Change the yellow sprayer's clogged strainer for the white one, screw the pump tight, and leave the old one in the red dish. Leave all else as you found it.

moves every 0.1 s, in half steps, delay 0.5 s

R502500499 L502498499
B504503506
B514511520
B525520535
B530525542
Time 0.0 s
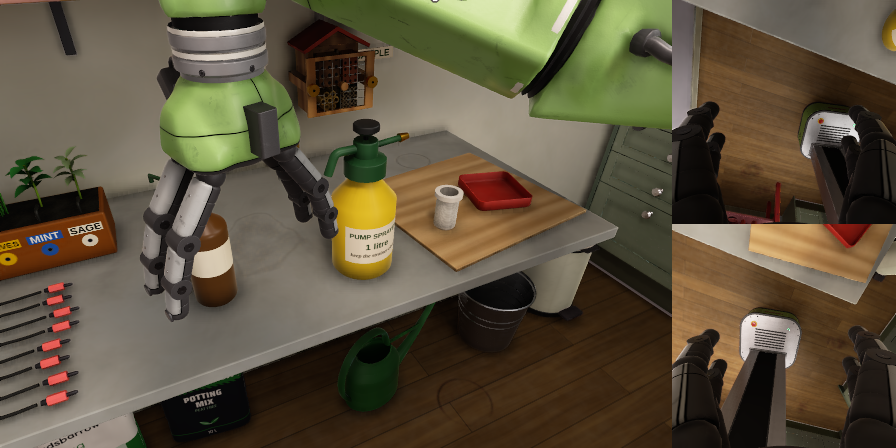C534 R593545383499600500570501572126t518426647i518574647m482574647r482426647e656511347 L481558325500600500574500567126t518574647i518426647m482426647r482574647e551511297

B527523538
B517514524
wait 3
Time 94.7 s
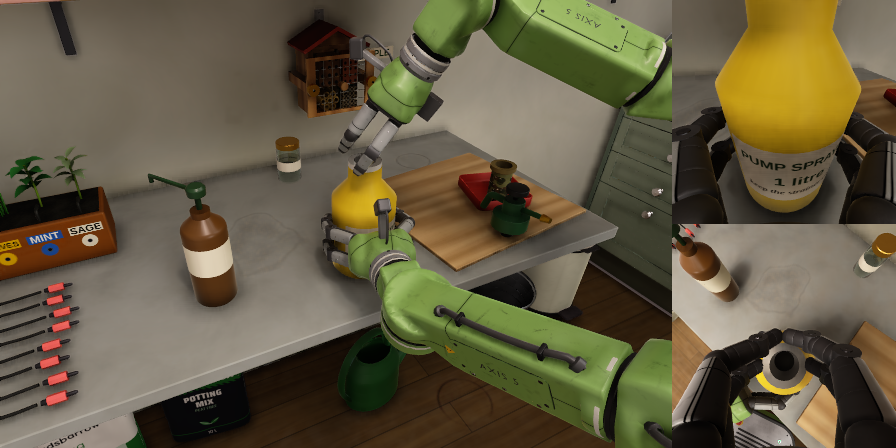C534 R508570401452585520536499593001t519491644i518508643m482529646r482471646e608536362 L510603399482520596598500519091t518555647i518448647m482448647r482554647e568560285

Rt500477500i500524501m500512500r500488500
Rt500488500i500514500m500508500r500492500
Rr500497500
hold
R501496499
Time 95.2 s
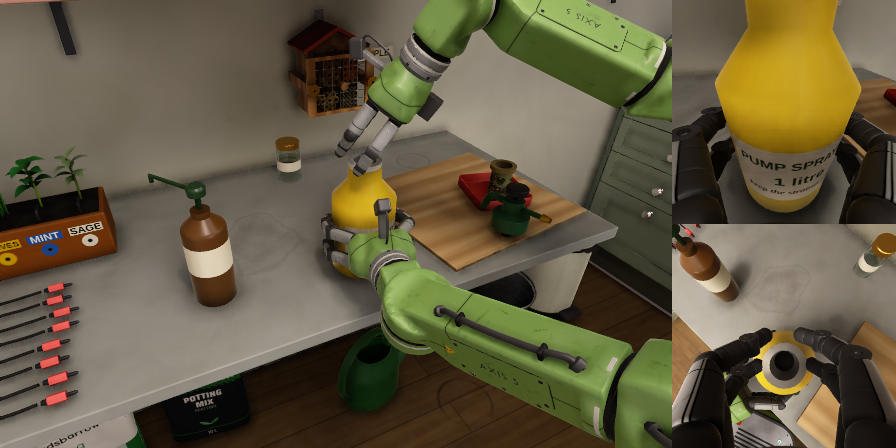C534 R508570401452585520536499593030t519476646i518522646m482532646r482468646e608536362 L510603399482520596598500519091t518555647i518448647m482448647r482554647e568560285

R501482499
R506468500t500497500i500503500m500502500r500497500
R531466507497502494500t500495500i500506500m500505500r500495500
R562474514495504491500t500495500i500505500
R586488519493504487500
R600502522492504486500
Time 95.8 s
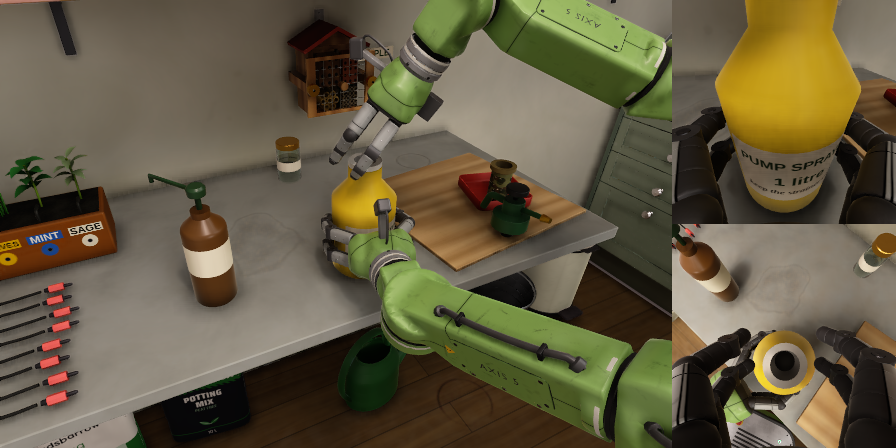C534 R508570401452585520536499593066t519459647i518541647m482541646r482459646e608536362 L510603399482520596598500519091t518555647i518448647m482448647r482554647e568560285

R604508524492504486500
R604512524492506486500
R602512522492506483500
R602512522492506483500
R604514524492506483500
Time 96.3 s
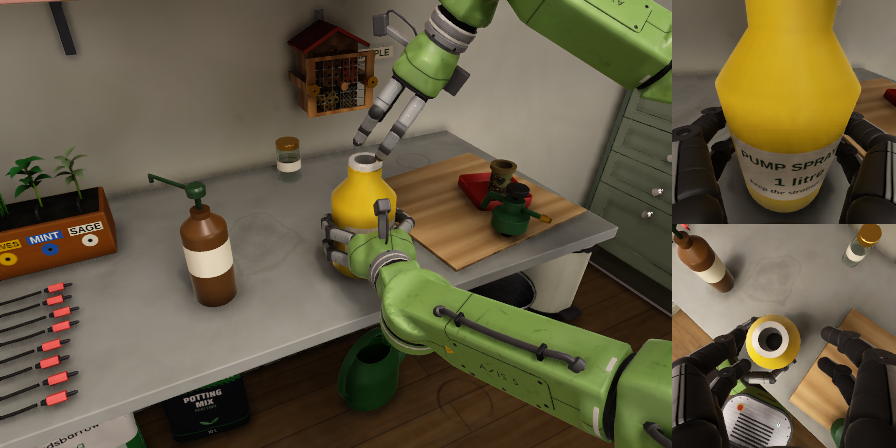C534 R519564403457588518538499593076t519454647i518546647m482546646r482454646e613534362 L510603399482520596598500519091t518555647i518448647m482448647r482554647e568560285

R602518522491506481500
R597532522489506480500
R588548522488508475500
R573562517488508473500
R556566513490508474500
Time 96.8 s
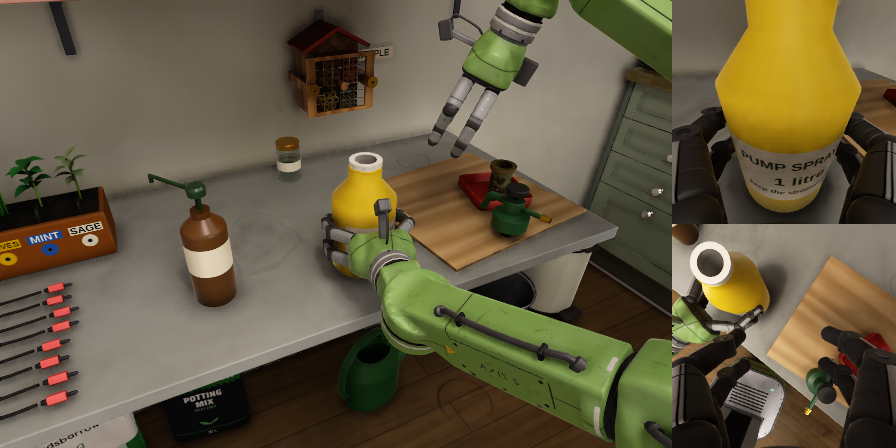C534 R547566409469594513542501591076t519454647i518546647m482546646r482454646e626535360 L510603399482520596598500519091t518555647i518448647m482448647r482554647e568560285

R537556507491508478500
R523538504495506486500
R510518502
R504504499499500499500
hold
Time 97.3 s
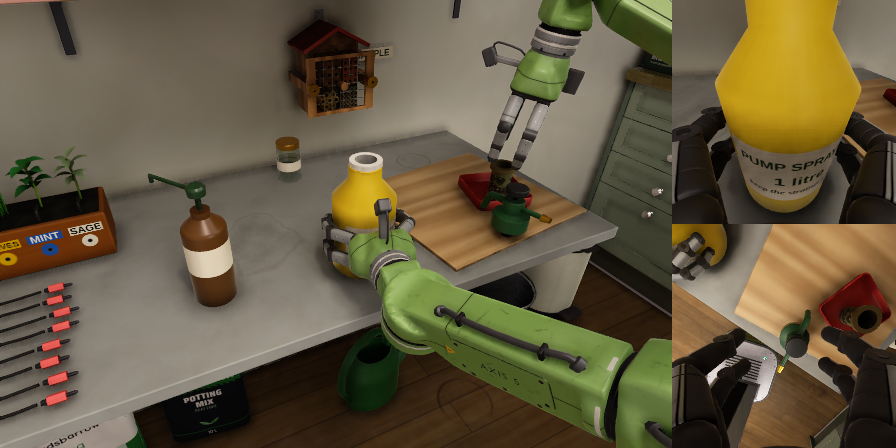C534 R572577415489599505548501588076t519454647i518546647m482546646r482454646e632534359 L511603399482520596598500519091t518555647i518448647m482448647r482554647e568560285

hold
hold
hold
R499500499
hold
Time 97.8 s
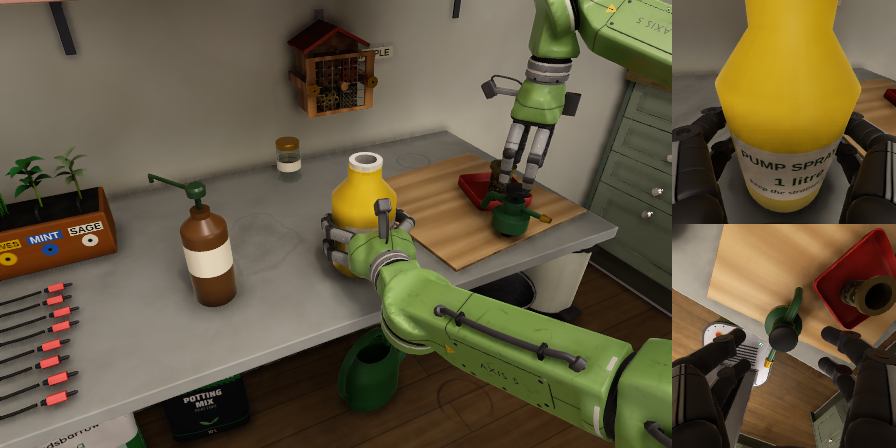C534 R578586416500600500551500586076t519454647i518546647m482546646r482454646e631534361 L510603399482520596598500519091t518555647i518448647m482448647r482554647e568560285

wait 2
R499510499
R499526499
R501542499501500499500
R501556499
R500560497
R500558497
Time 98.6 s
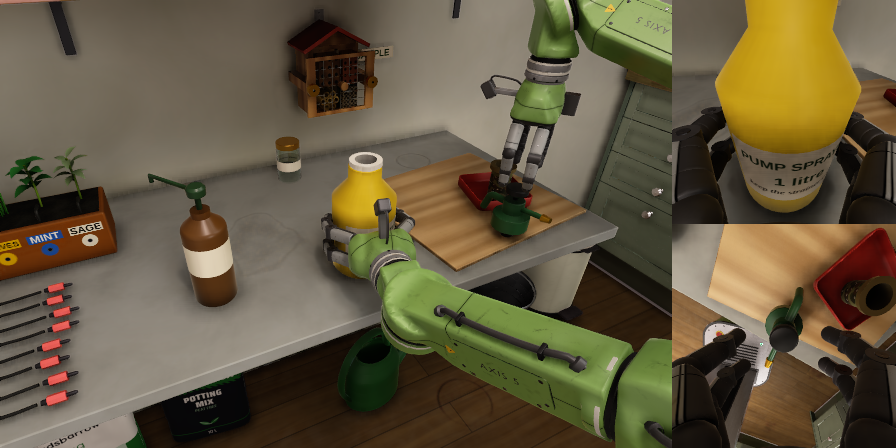C534 R578586416500600500551500586076t519454647i518546647m482546646r482454646e631534361 L510603399482520596598500519091t518555647i518448647m482448647r482554647e568560285

R501546499
R501536499
R501528499
R501522499
R500512500
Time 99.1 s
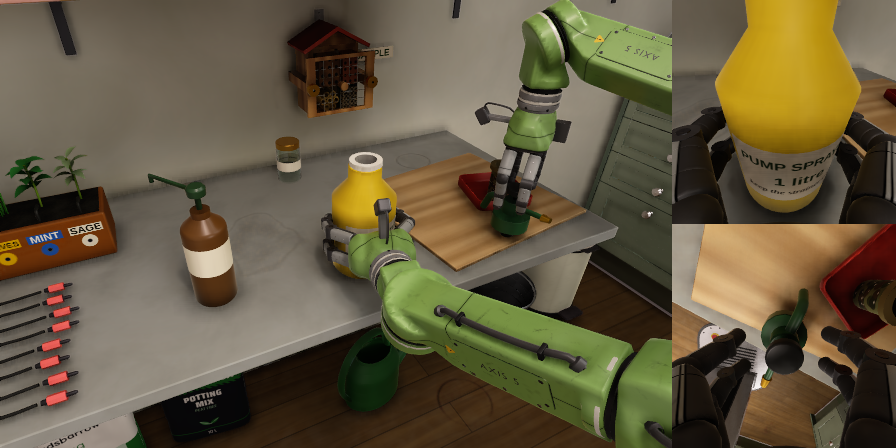C534 R578599416501600500551500586076t519454647i518546647m482546646r482454646e631539361 L510603399482520596598500519091t518555647i518448647m482448647r482554647e568560285

hold
hold
Rt500503500i500497500m500497500r500503500
Rt500509500i500492500m500491500r500509500
Rt500512500i500488500m500488500r500512500
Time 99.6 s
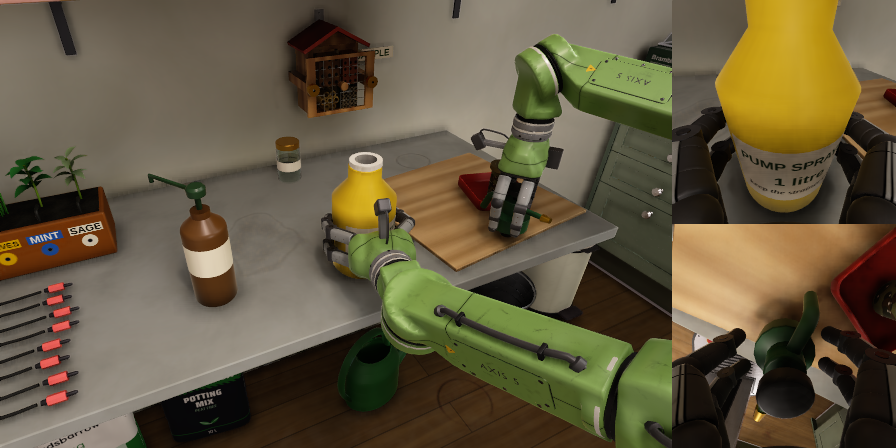C534 R578609416501600500551500586076t519454647i518546647m482546646r482454646e631543361 L510603399482520596598500519091t518555647i518448647m482448647r482554647e568560285

Rt500512500i500488500m500488500r500512500
Rt500512500i500488500m500488500r500512500
Rt500503499i500495499m500495499r500505499
Rt500512496i500481495m500478495r500521495
Rt500525490i500463485m500460484r500538485
Rt500533486i500454478m500451477r500548477
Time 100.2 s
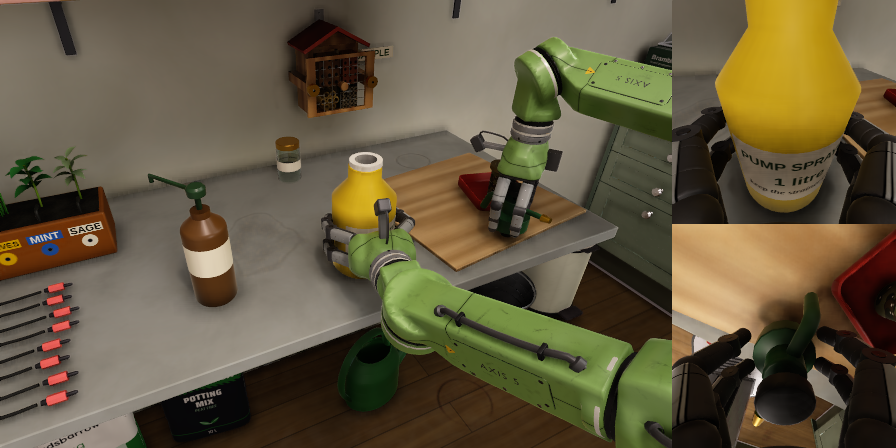C534 R578609416500600500551500586062t519462647i518539647m482539646r482461646e631543361 L510603399482520596598500519091t518555647i518448647m482448647r482554647e568560285

hold
Rt499531488i500456479m500453478
hold
Rr500546478
hold
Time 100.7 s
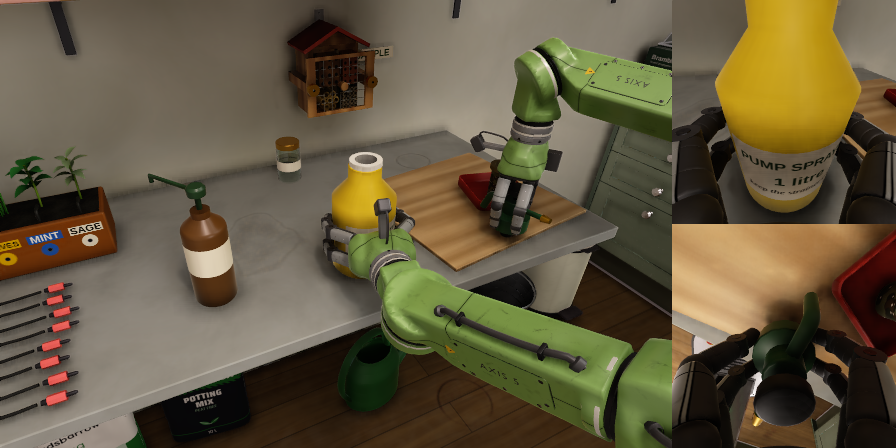C534 R578609416500600500551500586045t519469646i518530646m482533646r482467646e631543361 L510603399482520596598500519091t518555647i518448647m482448647r482554647e568560285

hold
R501496499
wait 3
R500480500
R499462499
R494440497
R486424494500496500500
R465416489500490500500
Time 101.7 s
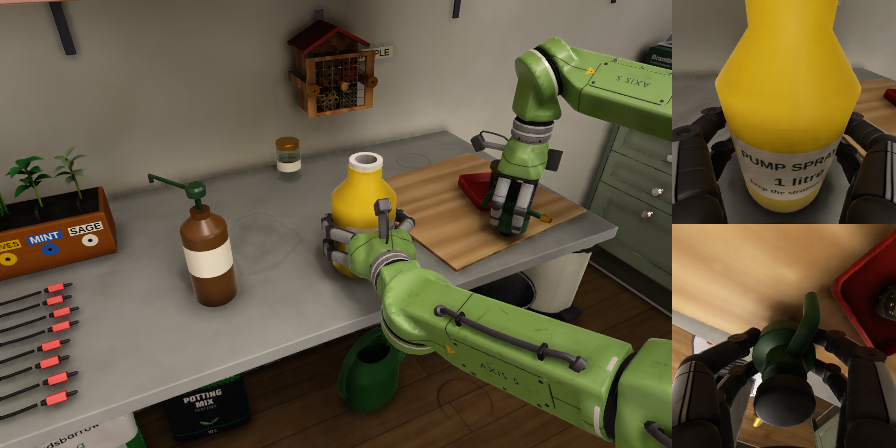C534 R578609416500600500551500586044t519471645i518530646m482532646r482468646e631543361 L510603399482520596598500519091t518555647i518448647m482448647r482554647e568560285

R445420485499484499500
R431424482499480499500
R427424480500478500500
R426426479500478500500
R426428479500478500500
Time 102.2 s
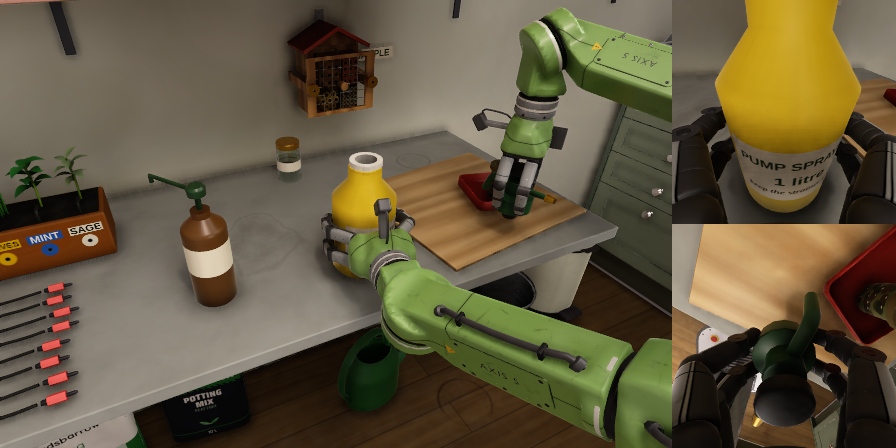C534 R575595416500600501550499587044t519471645i518530646m482532646r482468646e629537362 L510603399482520596598500519091t518555647i518448647m482448647r482554647e568560285

R426428482499478501500
R424428480499478501500e444436516 Le499502501
R420436479500476500500e440430512 Le500504500
R414444478501472501500e434438512
R410462477500468503500e430454510
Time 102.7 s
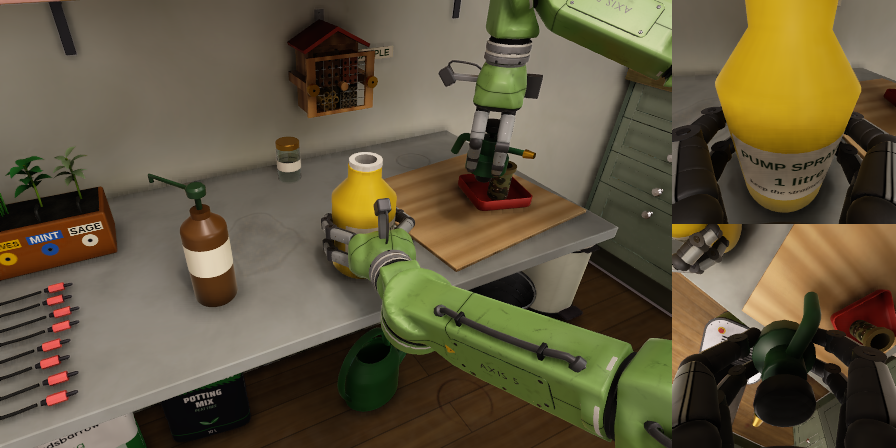C534 R558577411501600501534499594044t519471645i518530646m482532646r482468646e619528366 L510603399482520596598500519091t518555647i518448647m482448647r482554647e568560285

R406480475499466501500
R410494477500466500500
R417500478500466503500
R438504484501474504500
R461502490500484503500
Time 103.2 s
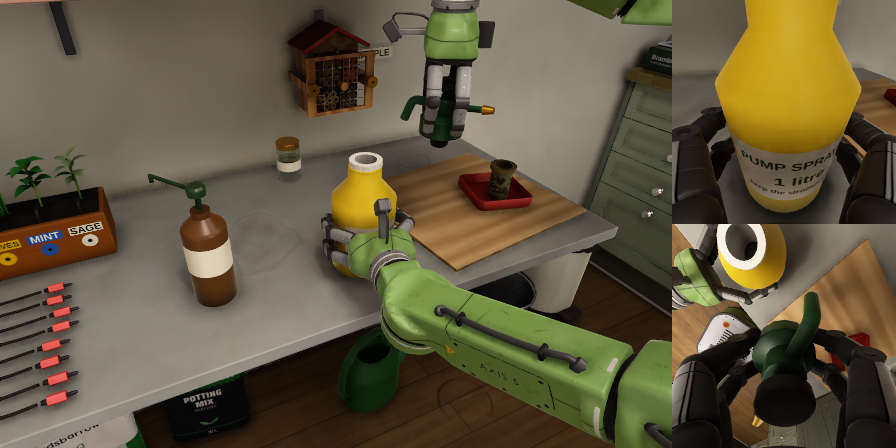C534 R536560406501600501511499599044t519471645i518530646m482532646r482468646e602512370 L510603399481520596598500519091t518555647i518448647m482448647r482554647e568560285

R482500495500492503500
Rt499530488i501456479m501453477r501546477
Ri501456479m501453477r501546477
Ri501456479m501453477r501546477
Ri501456479m501453477r501546478
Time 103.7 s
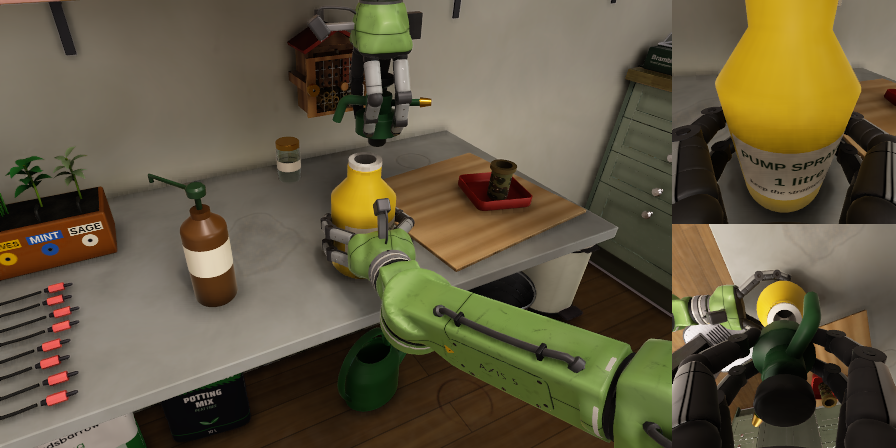C534 R512558400501600500480500598044t519471645i518530646m482532646r482468646e582503372 L510603399482520596598500519091t518555647i518448647m482448647r482554647e568560285

Ri501456479m501453477r501546478
R503500500i501456479m501453477r501546477
R504500502i501456479m501453477r501546477
Ri501456479m501453477r501546478
Ri501456479m501453477r501546478
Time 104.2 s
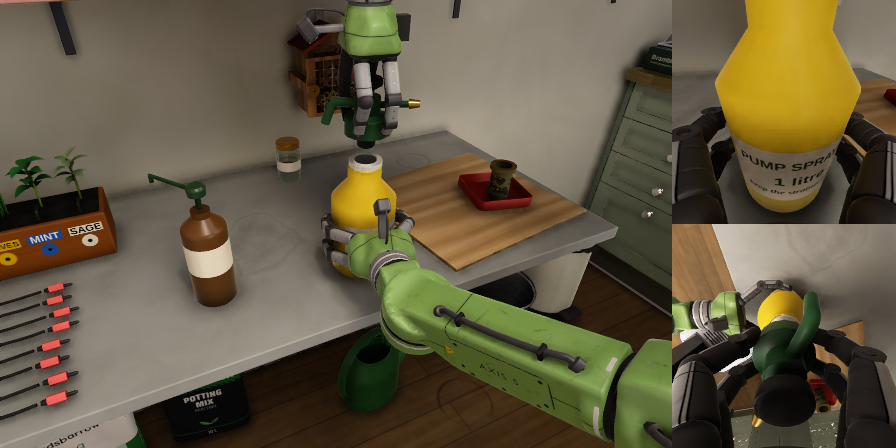C534 R510558400500600500478500598044t519471645i518530646m482532646r482468646e582503372 L510603399482520596598500519091t518555647i518448647m482448647r482554647e568560285

Ri501456479m501453477r501546478
Ri501456479m501453477r501546478
R501500499t499530489i502456479m501453477r502546478
R501506499i502456479m502453477r502546478
R501508499i502456479m502453477r502546478
R503508500i502456479m502453477r502546478
R503508500i502456479m502453477r502546478
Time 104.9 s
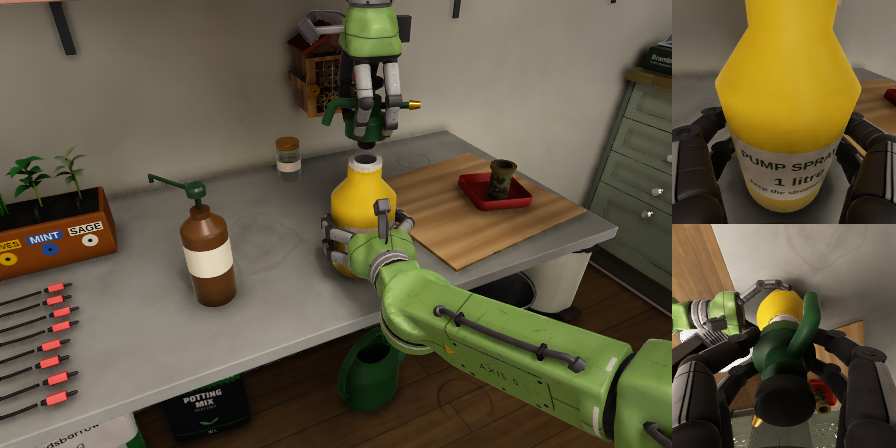C534 R511558400500600500478500598044t519471645i518530646m482532646r482468646e582503372 L510603399482520596598500519091t518555647i518448647m482448647r482554647e568560285

R503508500i502456479m502453477r502546478
R501508499i502456479m502453477r502546478
R501508499i502456479m502453477r502546478
R503510500i502456479m502453477r502546478
R503508500i502456479m502453477r502546478
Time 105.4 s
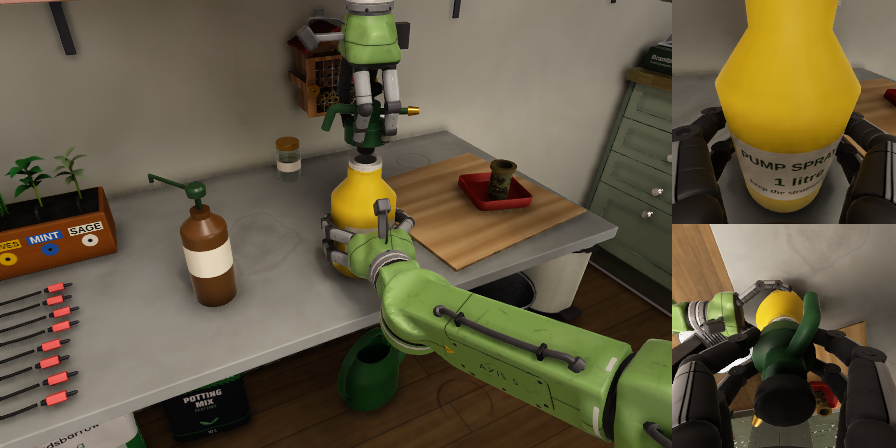C534 R511561400500600500478500598044t519471645i518530646m482532646r482468646e582505372 L510603399482520596598500519091t518555647i518448647m482448647r482554647e568560285

R501508499i502456479m502453477r502546478
R501508499i502456479m502453477r502546478
R503508500i502456479m502453477r502546478
R503508500i502456479m502453477r502546477
R504510499i502456479m502453477r502546477
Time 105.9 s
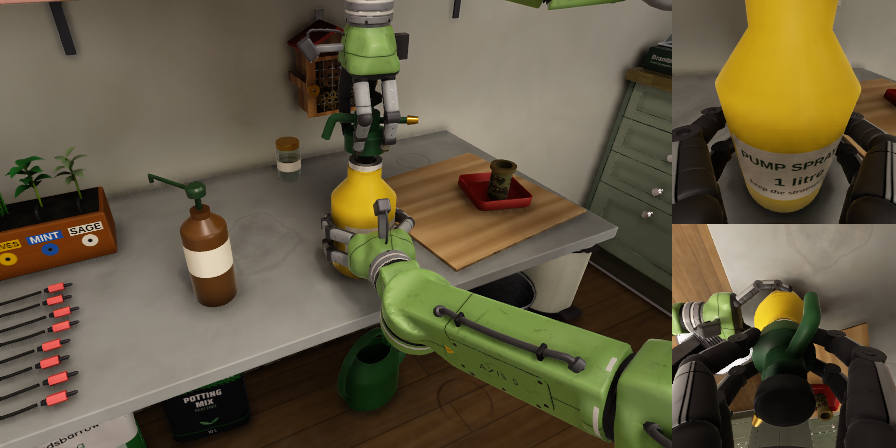C534 R511564400500600500478500598044t519471645i518530646m482532646r482468646e582506372 L510603399482520596598500519091t518555647i518448647m482448647r482554647e568560285

R503510497i502456479m502453477r502546477
R501508499i502456479m502453477r502546478
R501508499i502456479m502453477r502546477
R503508497i502456479m502453477r502546477
R503508497i502456479m502453477r502546477
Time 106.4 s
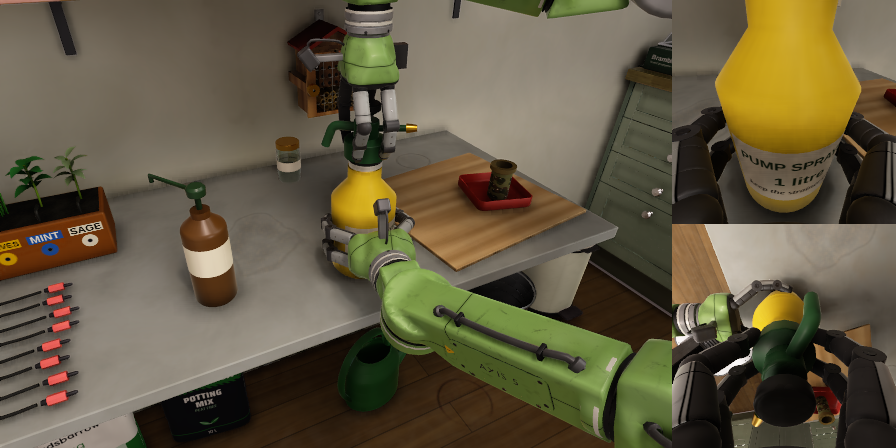C534 R510567400500600500478500598044t519471645i518530646m482532646r482468646e582508372 L510603399482520596598500519091t518555647i518448647m482448647r482554647e568560285

R501506499i502456479m502453477r502546477
R501506499i502456479m502453477r502546477
R501506499i502456479m502453477r502546477
R503506500i502456479m502453477r502546477
R503508500i502456479m502453477r502546477
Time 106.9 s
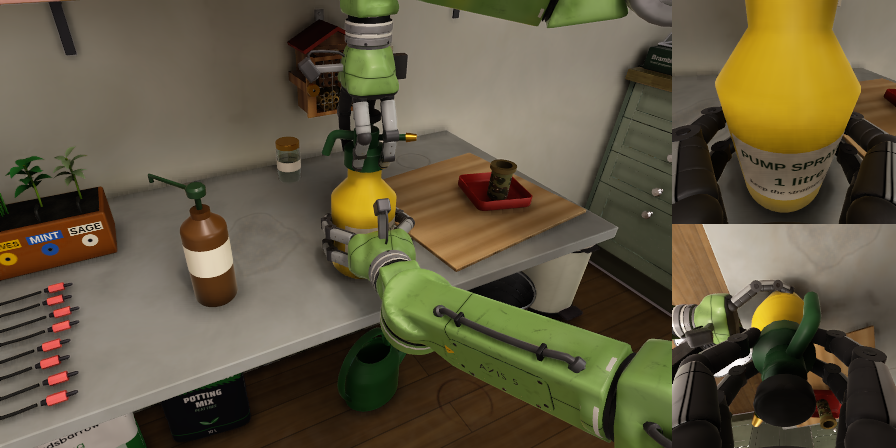C534 R511570400500600500478500598044t519471645i518530646m482532646r482468646e583510372 L510603399482520596598500519091t518555647i518448647m482448647r482554647e568560285

Ri502457479m502453477r502546477
R503498500t498530489i503457480m502453478r502546478
Ri503457480m502453478r502546478
Ri503456479m502453477r502546477
Ri503457479m503453477r503546477
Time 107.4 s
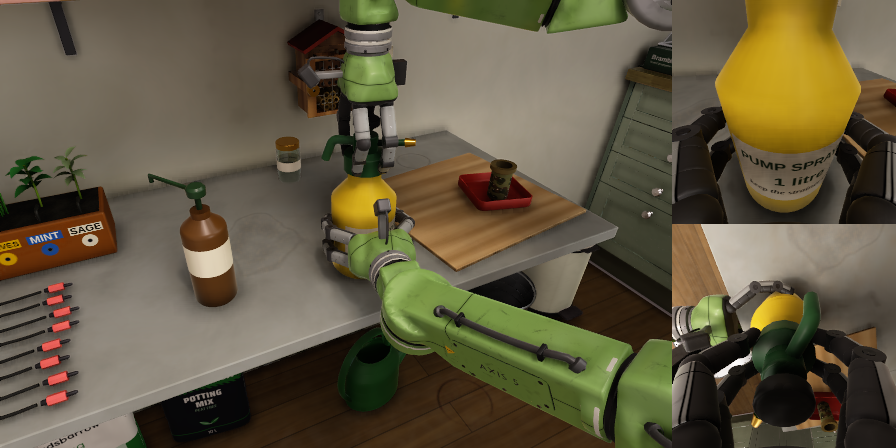C534 R510572399500600500478500598043t519470645i518530646m482532646r482468645e582510371 L510603399482520596598500519091t518555647i518448647m482448647r482554647e568560285

Ri503457479m503453477r503546477
Ri503457479m503453477r503546477
R503498500500506500500i503457479m503453477r503546477
R503498500500526500500i503457479m503453477r503546477
R503498500500552500500i503457480m503453477r503546478
R503500500500580500500i503457480m503453477r503546478
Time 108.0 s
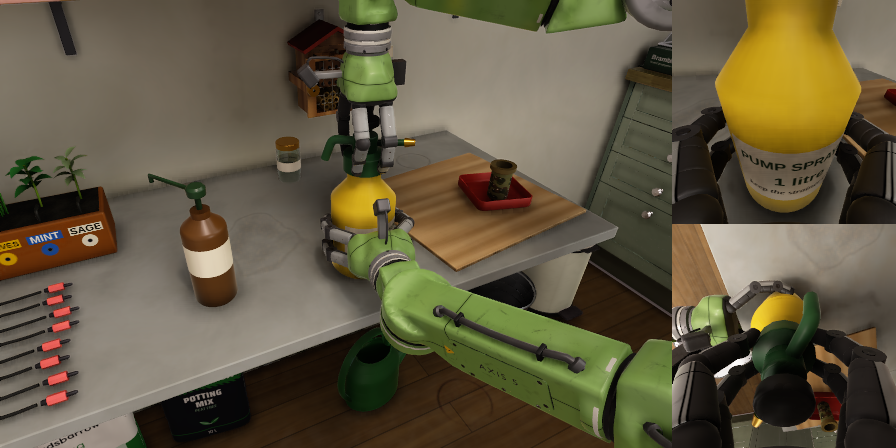C534 R510572399500600500478500598044t519470645i518530646m482532646r482468646e582510371 L510603399481520596598500519091t518555647i518448647m482448647r482554647e568560285

R503500500501600501500i503457480m503453477r503546478
R503500500501606501500i503457480m503453478r503546478
R501500499500608500500i503457480m503453477r503546478 Lt501467497i499553486m499555486r499439485
R501500499500608500500i503457480m503453478r503546478
R501500499501608501500i503457479m503453477r503546477
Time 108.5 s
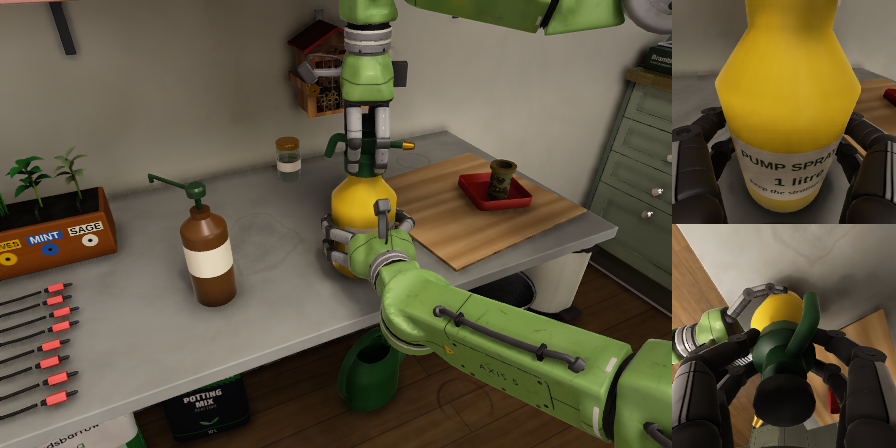C534 R510572400501600500506500600044t519470645i518530646m482532646r482468646e582511372 L510603399482520596598500518091t518555647i518448647m482448647r482554647e568560285

R503500497501608501500i503457480m503453478r503546478
R500502497500608500500i503457480m503453478r503546478
R500502497500608500500i503457480m503453477r503546478
R501502499501608501500i503456479m503453477r503546477
R500502497501608501500i503457480m503453477r503546478
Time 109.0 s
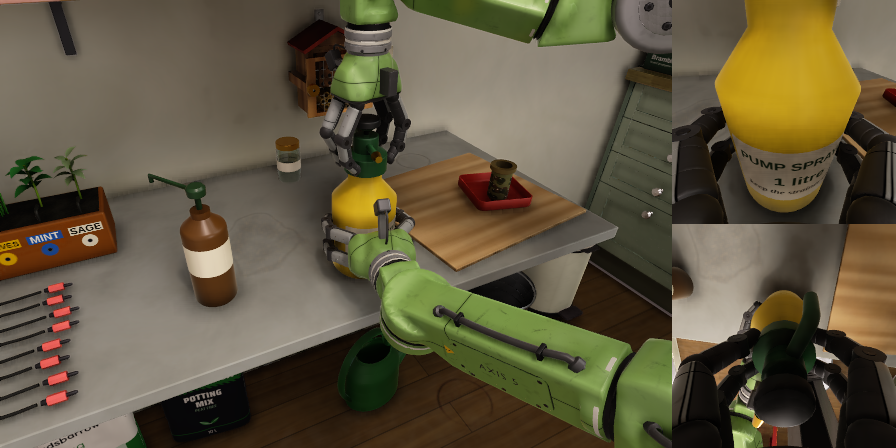C534 R511572400501600500587499549044t519470645i518530646m482532646r482468646e582516372 L510603399482520596598500518091t519555647i518448647m482448647r482554647e568560285

R500502497500608500500i503457480m503453477r503546478
R500502497500608500500i503457480m503453477r503546477
R499502499501608501500i503457480m503453477r503546477
R500502500501608501500i503457480m503453477r503546477
R500502500501608501500i503457480m503453477r503546477 L501500499
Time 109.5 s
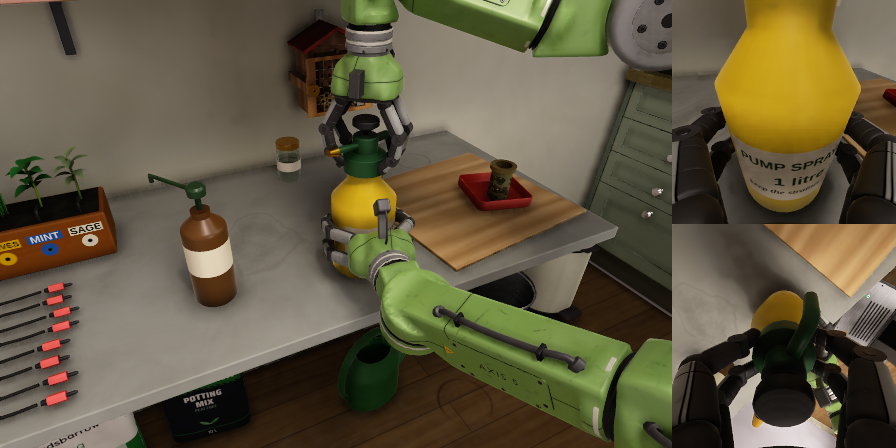C534 R511572400500600501588500452044t519470645i518530646m482532646r482468645e582520372 L510603399482520596598500518091t519555647i518448647m482448647r482554647e568560285

R500502500501608501500i503457480m503453477r503546477
R500504500500608500500i503457480m503453477r503546477
R500504500500608500500i503457480m503453477r503546478
R500502500501608501500i503457480m503453477r503546478
R500502500501606501500i503457480m503453477r503546478
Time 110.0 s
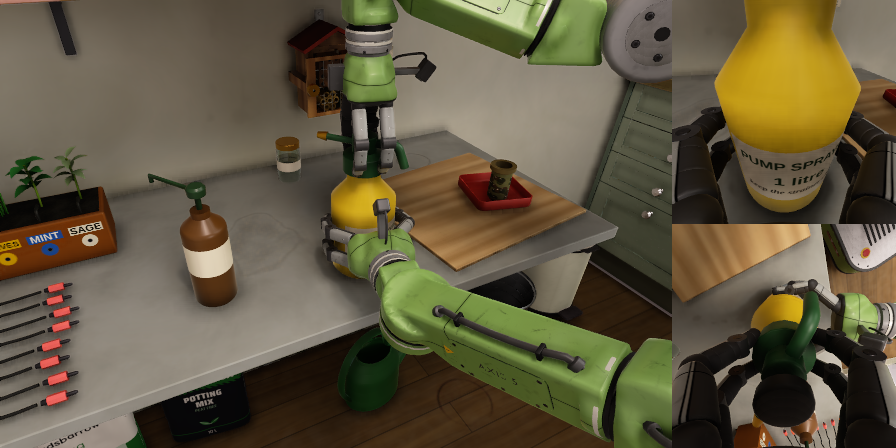C534 R511572400500600500495500400044t519470645i518530646m482532646r482468645e581523372 L510603399482520596598499518091t519555647i518448647m482448647r482554647e568560285

R501502501500608500500i503457480m503453477r503546477
R501502501500608500500i503457480m503453477r503546477
R501502501501608501500i503457480m503453477r503546477
R501502501501608501500i503457480m503453477r503546478
R501502501500608500500i503457480m503453477r503546478
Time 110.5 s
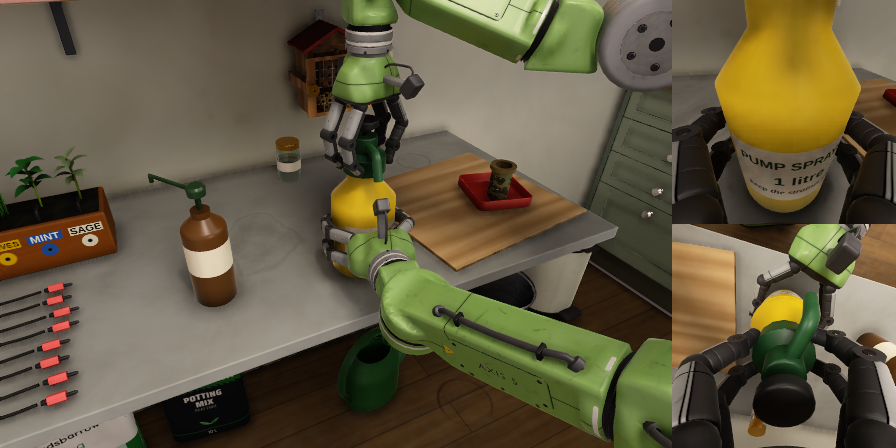C534 R511572399500600500418500443044t519470646i518530646m482532646r482468646e581525372 L510603399482520596598499518091t519555647i518448647m482448647r482554647e568560285

R501502501500608500500i503457480m503453477r503546477
R501504501500600500500t499520494i502470489m502467488r502533488
R501504501500580500500t500505499i501492499m501492499r501508499
R503504503500556500500t500499500i500501500m500501500r500500501
R503504500500528500500t500499500m500501500r500499500
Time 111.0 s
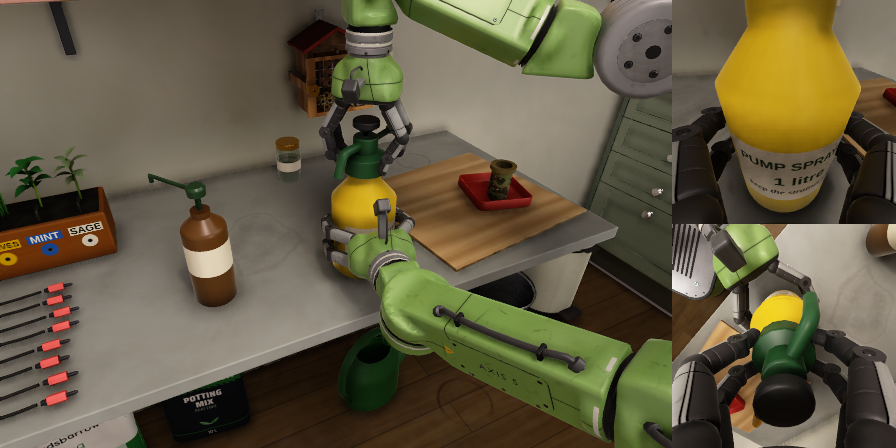C534 R511572399500600500408500540044t519470646i518530646m482532646r482468646e581527372 L510603399482520596598500518091t519555647i518448647m482448647r482554647e568560285

R503504500t500499500i500502500m500502500
R503504500500502500500t500499500i500502500m500502500r500499500
Rt500494500i500508500m500506500r500494500
Rt500490500i500511500m500508500r500491500
Ri500510501m500506501
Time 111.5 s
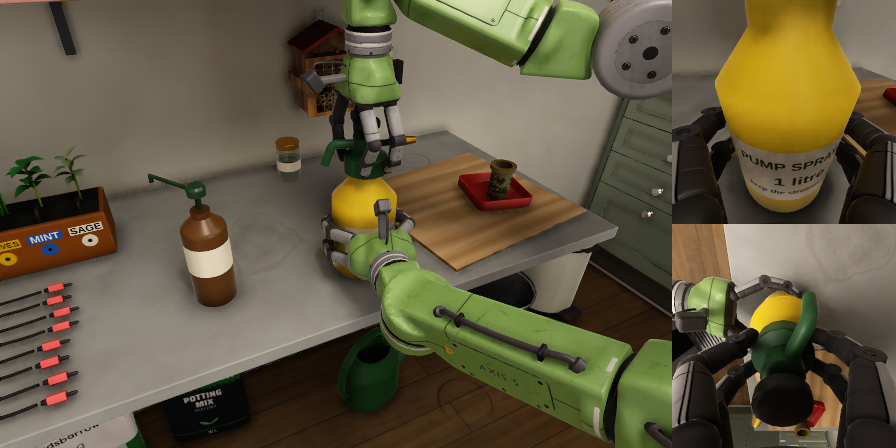C534 R510572399500600500458500591048t519467646i518531646m482534646r482466646e580527372 L510603399482520596598500518091t519555647i518448647m482448647r482554647e568560285

Rt500496501i500505501r500497501
R503496500i500501501
R503480500500496500500i500499500
R501460499500490500500
R501440499501480501500
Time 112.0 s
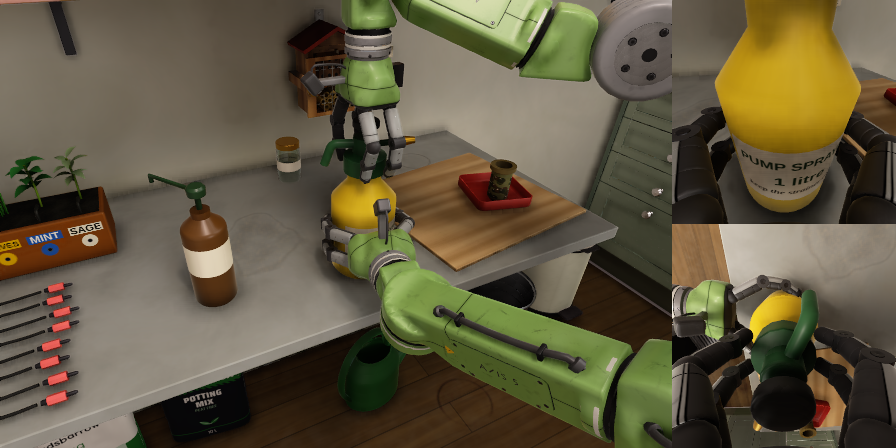C534 R510573400500600500460500592068t519458646i518542646m482542646r482458646e581528372 L510603399482520596598500519091t519555647i518448647m482448647r482554647e568560285

R501428499500468500500
R501446499500438500500
R503478500501410499500
R504496499500394497500
R503498500499390499500
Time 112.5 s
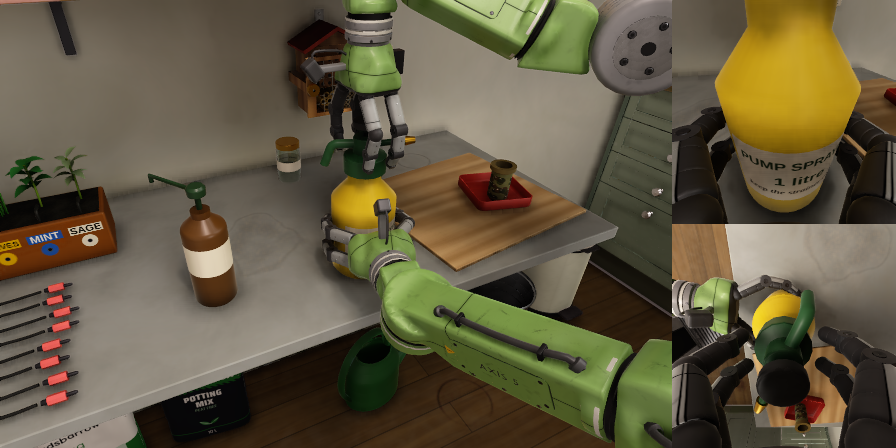C534 R510568400500600500455500589069t519457647i518543647m482543647r482458647e580526373 L510603399482520596598500519091t519555647i518448647m482448647r482554647e568560285

R503498500500390500500
R503500500500390500500
R501498499500390500500
R501500499500392500500
R501498499500392500500
